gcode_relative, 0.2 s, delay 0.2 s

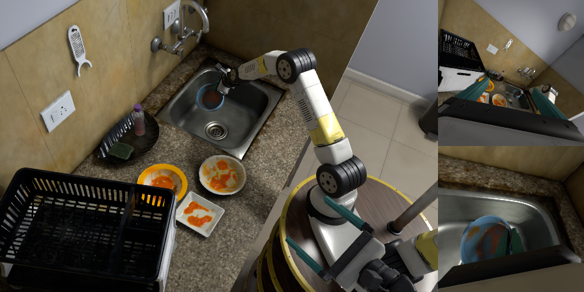R 289 -880 854, 20 -60 -78, -58 -71 40, 7. L 394 74 1367, 33 -91 -24, -82 -40 41, 110. Camera 751 333 2072, -25 -56 -79, -95 28 10

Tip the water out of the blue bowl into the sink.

T1 G91 G1 X2.2 Y3.4 Z18.4 A-5.1 B4.2 C4.3 S0.0
